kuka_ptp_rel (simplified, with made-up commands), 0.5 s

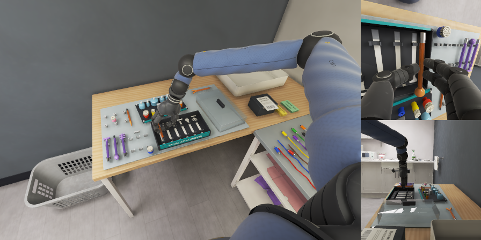R joints 85 50 -101 109 -56 4 61, 710 -165 76, 2 40 -91, 5 91 40, 6, tips 0 -14 177, 15 14 178, -15 15 178. Torso joints 704. Camera 131 -38 759, 63 -26 -73, -38 -93 0

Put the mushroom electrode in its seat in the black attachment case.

PTP_REL {A1 -0.86, A2 0.00, A3 -0.11, A4 -0.15, A5 0.62, A6 -1.10, A7 0.25}
GRIP(0.0)
